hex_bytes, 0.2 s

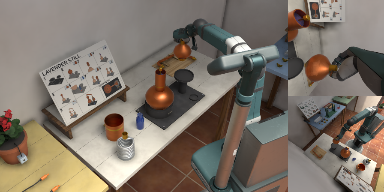R 202 874 1437, 27 77 57, -91 0 42, 20, tips 16 29 124, 22 63 126, 4 64 126. Base. Camera 1264, 0 66 75, 100 0 0

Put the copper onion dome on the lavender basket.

8CC8A75DA77580274FF36800800800800800800800800800800800800
